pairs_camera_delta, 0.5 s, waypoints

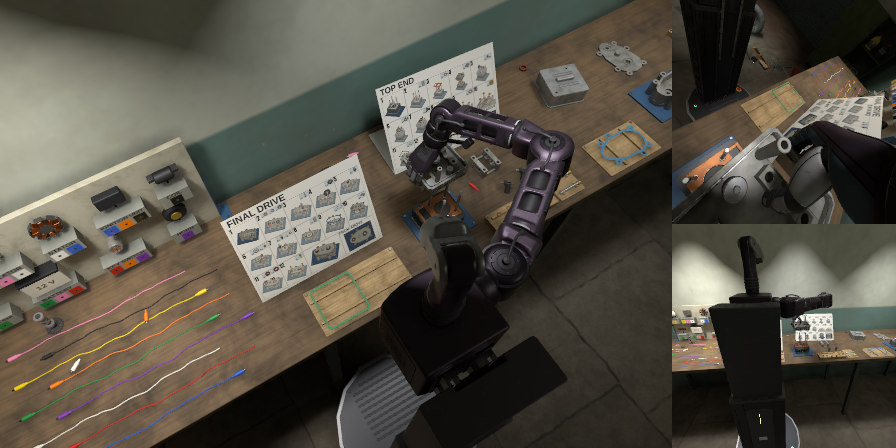R 253 -137 1368, 26 31 92, -71 70 -3, 50, tips 11 9 104, 16 73 105, 3 71 105, -12 69 102, -24 67 92. Base. Camera 1407, -5 -48 -88

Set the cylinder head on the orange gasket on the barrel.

position x=+16 y=+23 z=-15 rotation rx=+1.3 ry=+0.9 rz=+0.4 grip=-15 thumb thumb_x=+6 thumb_y=+56 thumb_z=-30 index index_x=+1 index_y=-37 index_z=-10 middle middle_x=+1 middle_y=-22 middle_z=-6 ring ring_x=+1 ring_y=-10 ring_z=-1 little little_x=+1 little_y=-3 little_z=+0 | base forward=+0 left=+0 turn_left=+0.0
